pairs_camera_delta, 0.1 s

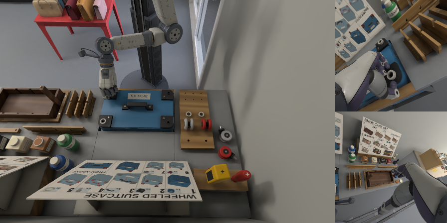R -434 -376 498, -1 49 87, -63 68 -38, 96, tips 15 -12 123, 21 106 124, 4 106 125, -13 107 122, -28 104 102. L -283 -92 837, 1 49 87, 1 -87 49, 24, tips 16 -20 107, 16 -74 108, 6 -44 74, -10 -41 65, -22 -40 58. Base. Camera 723, 1 -49 -87

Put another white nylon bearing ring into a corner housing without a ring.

L: position x=+9 y=-5 z=-15 rotation rx=+0.0 ry=-0.9 rz=-1.5 grip=+1 thumb thumb_x=+0 thumb_y=+0 thumb_z=+0 index index_x=+0 index_y=-1 index_z=+0 middle middle_x=+0 middle_y=+0 middle_z=+0 ring ring_x=+0 ring_y=+1 ring_z=+1 little little_x=+0 little_y=+1 little_z=+1 | base forward=+0 left=+0 turn_left=+0.0
